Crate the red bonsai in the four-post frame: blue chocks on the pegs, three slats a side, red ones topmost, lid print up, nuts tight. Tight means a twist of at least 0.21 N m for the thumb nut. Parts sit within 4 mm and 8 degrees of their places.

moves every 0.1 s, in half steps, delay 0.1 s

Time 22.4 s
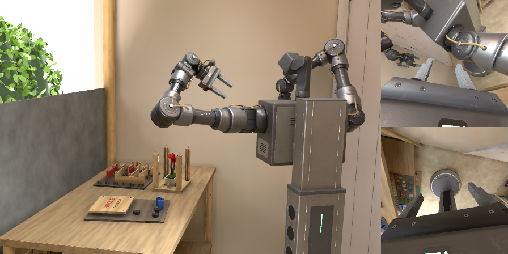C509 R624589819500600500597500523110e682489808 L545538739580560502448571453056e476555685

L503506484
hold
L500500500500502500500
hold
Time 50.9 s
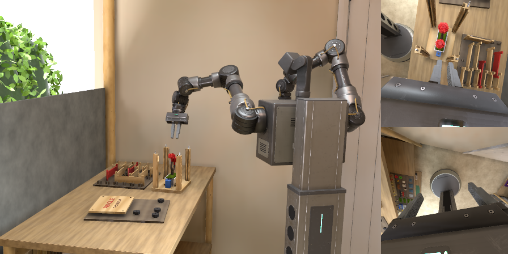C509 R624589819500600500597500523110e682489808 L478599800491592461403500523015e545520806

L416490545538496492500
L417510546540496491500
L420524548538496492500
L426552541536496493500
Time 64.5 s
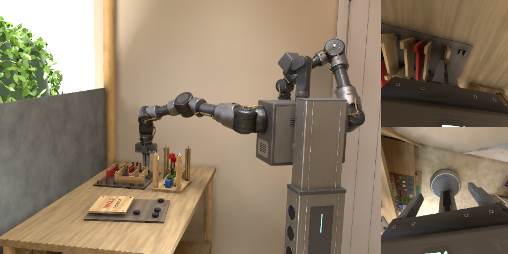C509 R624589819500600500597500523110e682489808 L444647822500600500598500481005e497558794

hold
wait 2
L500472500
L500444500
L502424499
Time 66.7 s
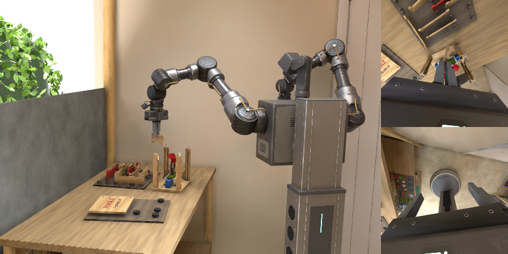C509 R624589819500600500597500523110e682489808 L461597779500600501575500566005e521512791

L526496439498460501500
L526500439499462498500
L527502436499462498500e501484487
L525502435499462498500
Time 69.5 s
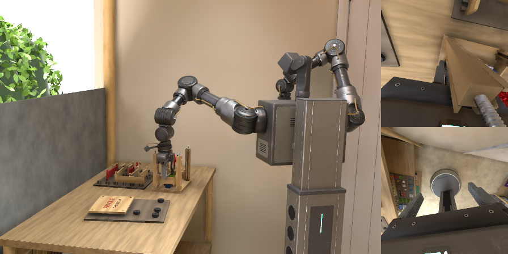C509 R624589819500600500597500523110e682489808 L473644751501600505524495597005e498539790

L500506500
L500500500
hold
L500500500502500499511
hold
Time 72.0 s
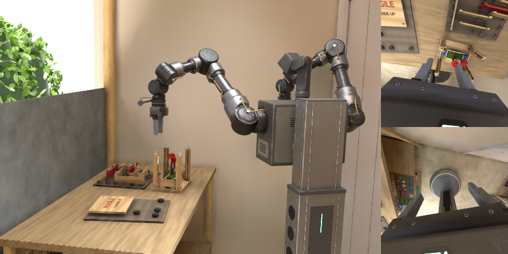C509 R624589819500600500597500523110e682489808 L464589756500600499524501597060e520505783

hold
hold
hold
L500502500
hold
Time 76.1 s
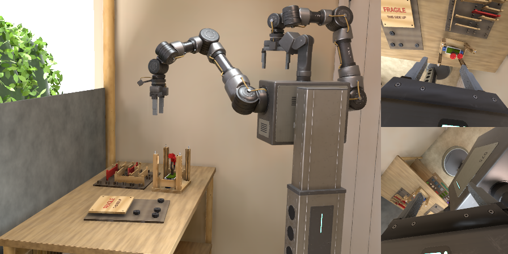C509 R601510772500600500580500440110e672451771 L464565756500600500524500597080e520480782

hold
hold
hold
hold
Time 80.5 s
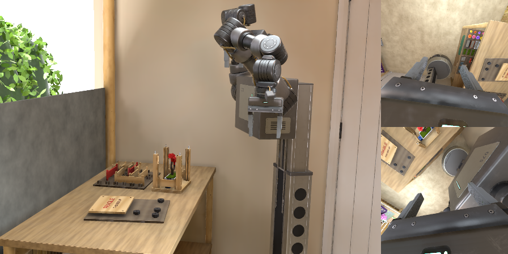C509 R550510745500600500560500580110e552451816 L567565607500600500403500525080e538479664

B499501548
L498498501 B499501541
B499501533
L496498501 B499501524
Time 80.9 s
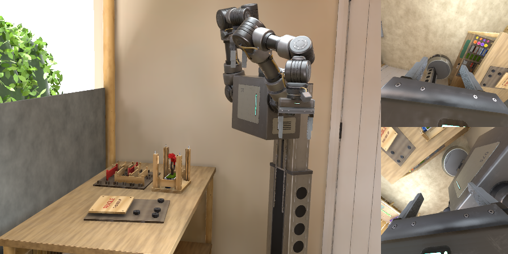C509 R555510738500600500547500588110e545451807 L592565604500600500401500510080e557479656

B500501515
R497500503 L494500502 B500501507
L496500501
hold
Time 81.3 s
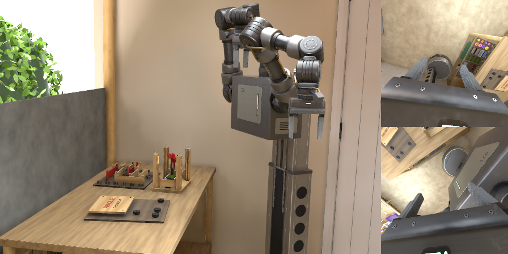C509 R556510736500600500545500589110e544451806 L596565604500600500400500507080e560479655

hold
hold
hold
hold
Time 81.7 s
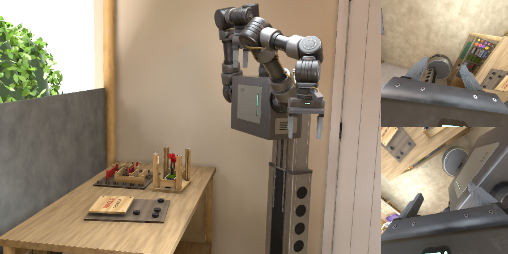C509 R556510737500600500545500589110e544451806 L596565604501600500400500507080e560479655

hold
R469500514500510500460 B500500500
R437498526500520500460
R409498537500528500460
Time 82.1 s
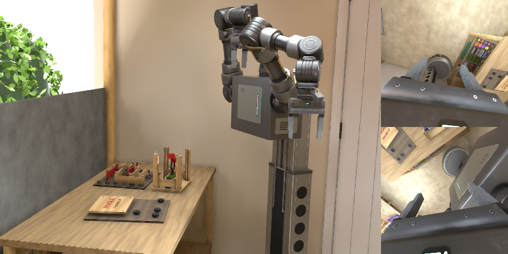C509 R552510738500600500549500587110e544451807 L596565604500600500400500507080e560479655

R398498541500532500500
R392498543500534500460
R394498542501534502460
R394498542501534502460
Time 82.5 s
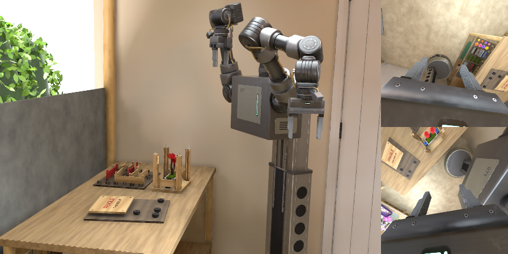C509 R532510746501600500567500574070e537451814 L596565604501600500400501507080e560479655

R394498542501534502460
R394508542501534502462
R394520542501534502500
R400538540500532500500
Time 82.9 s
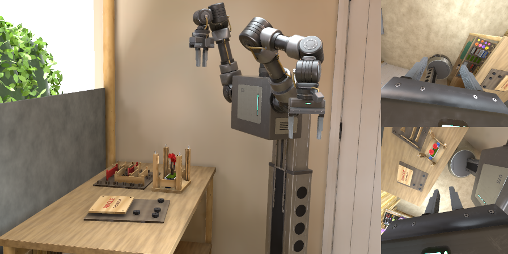C509 R508511756500600500584500554015e531452819 L596565604500600500400500507080e560479655

R406556535500530500500
R418572531501526502500
R431584526501522502500
R443592524501520502500
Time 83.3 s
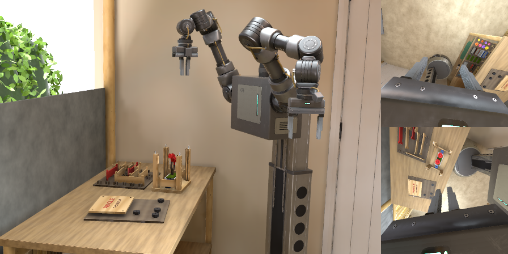C509 R492523762500600500592500539015e520456823 L596565604501600500400500507080e560479655

R448600522500518500500
R451600518500516500500
R451602518500516500500
R451602518498516501500
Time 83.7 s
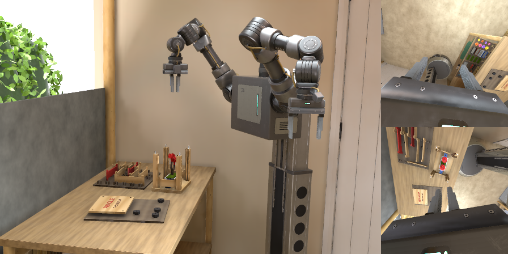C509 R480546766501600500597499525015e500468828 L596565604500600500400500507080e560479655

R452602520498516501500
R452602520501514502500
R452600520501514502500e451552499
R451600518500516500500e453554501
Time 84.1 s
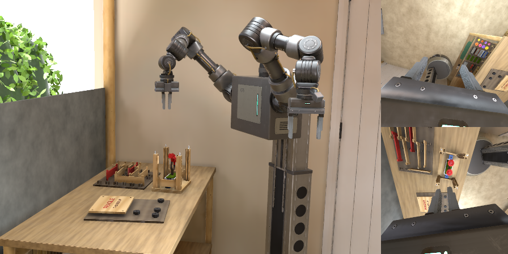C509 R471567770500600500599500515015e488479829 L596565604501600500400500507080e560479655

R451602518498516501500e444570504
R451602518500516500500e441580507
R452602520500516500500
R452602520500516500500e453584505
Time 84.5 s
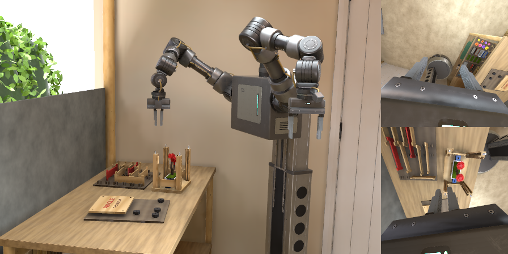C509 R462585774501600500600499505015e480490829 L596565604500600500400500507080e560479655

R452602520499516503500e456588508
R451600518499516503500e463584505
R451602518501514502500e467586504
R451602518500514500500e470590501
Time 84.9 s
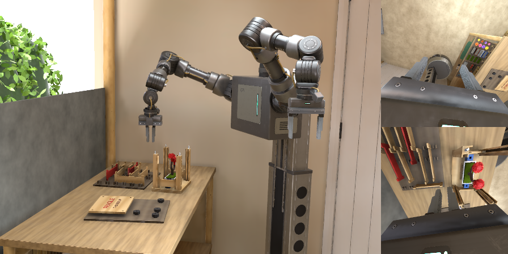C509 R452606778500600500600500494015e471507830 L596565604500600500400500507080e560479655

R452602520500516500500e476584498
R455600517498516501500
R461598515499512503500
R474580510499508503500
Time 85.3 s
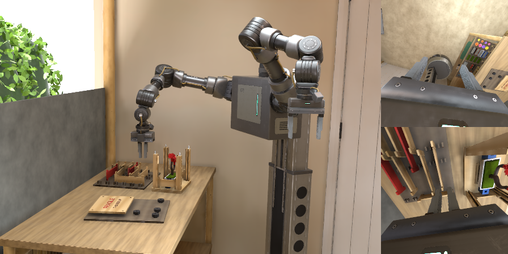C509 R442629782501600500598499482015e465528829 L596565604501600500400501507080e560479655

R487560505
R496532500
hold
hold
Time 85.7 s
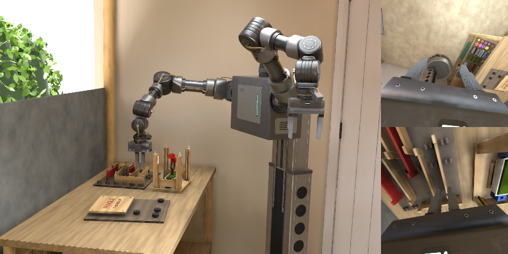C509 R440637782500600500598500481015e464534828 L596565604501600500400501507080e560479655

hold
hold
R503520503
R505538502502502499500e496534501
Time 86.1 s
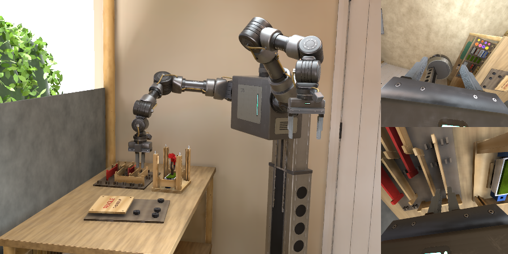C509 R440637782500600500598500481015e464534828 L596565604501600500400500507080e560479655

R505548502e496548500
R503542501
R501526502
hold
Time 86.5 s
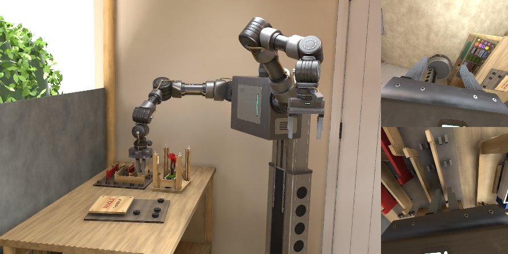C509 R441646783500600501598500480015e464541828 L596565604501600500400501507080e560480655

hold
R500498500500500500485
hold
hold
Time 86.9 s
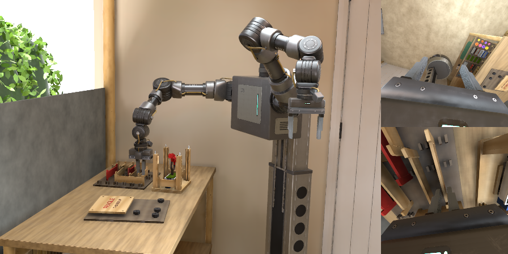C509 R441647783500600501598500480008e464542827 L596565604501600500400500507080e560479655

hold
hold
hold
R500472500
R500442500
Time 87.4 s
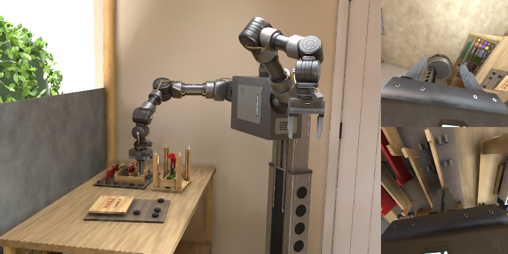C509 R441647783500600501598500480005e464542827 L596565604501600500400501507080e560479655

R502420499
R504416500500504500500
R511412500500518500500
R518412497500530500500
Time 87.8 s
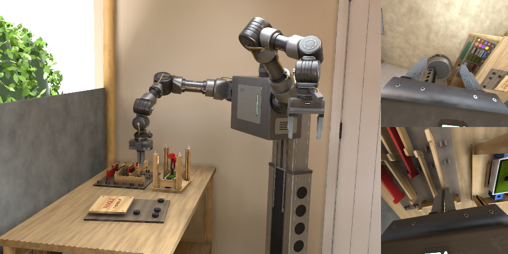C509 R441633783500600500598500479005e465533831 L596565604501600500400501507080e560480655

R525414497500538500500
R525416497501540497500
R526416496501540497500e513444512
R526416496500540500500e517432506
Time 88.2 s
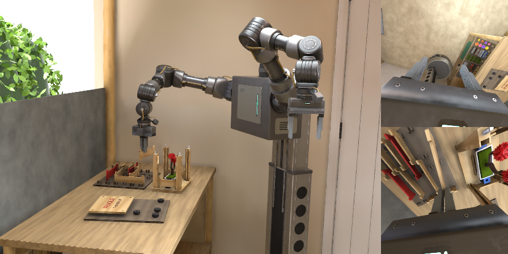C509 R446613782500600500588500453005e467520835 L596565604501600500400501507080e560479655

R527418498500540500500e520434507
R525418497500542500500e523434504
R525418497499540498500e526434501
R526416496499540498500e530430499
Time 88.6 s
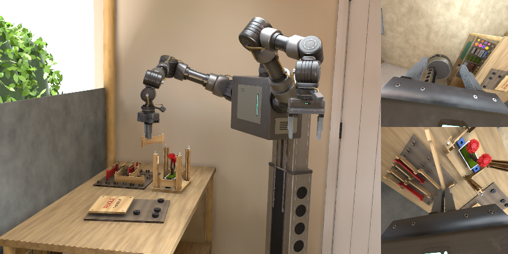C509 R451596781500600500571500430005e472506837 L596565604501600500400501507080e560479655

R526424496502540499500e530436499
R526430496502540499500e526448501
R525442497500540500500e522458502
R525454497500540500500e524458502
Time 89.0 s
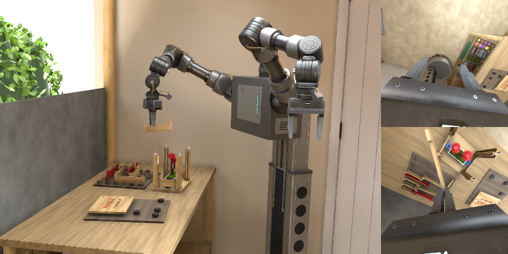C509 R456581781500600500549500413005e477495837 L596565604501600500400500507080e560479655

R525466497500540500500e522466500
R525474497499540498500e514480503
R525484497499540498500
R525494497500540500500
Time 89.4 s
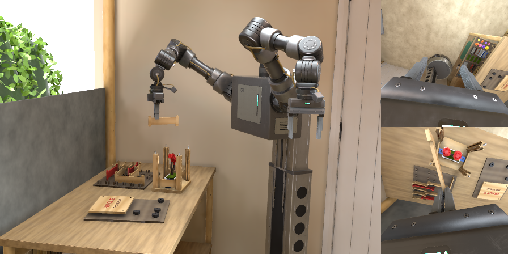C509 R461574780500600500522500402005e480490838 L596565604501600500400501507080e560479655

R525498497500540500500
R525500497500540500500e506490500
R525500497499540498500e512482498
R526500496500540500500e510484498
